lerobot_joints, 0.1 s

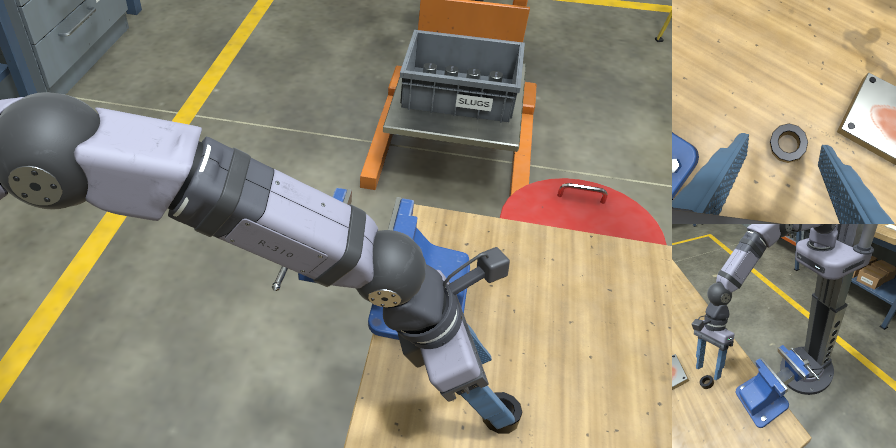R joints -13 71 52 11 28 162, 740 178 66, 47 20 -86, 38 -92 0, 74. Torso joints 936. Camera 667 -295 770, -17 69 -70, 97 24 0
{"j1.pos": -12.7, "j2.pos": 70.8, "j3.pos": 51.9, "j4.pos": 10.9, "j5.pos": 27.8, "j6.pos": 161.9, "grip.pos": 58, "t1.pos": 936.1}

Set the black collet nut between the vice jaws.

{"j1.pos": -12.7, "j2.pos": 72.1, "j3.pos": 50.1, "j4.pos": 11.0, "j5.pos": 27.7, "j6.pos": 161.8, "grip.pos": 58, "t1.pos": 936.2}
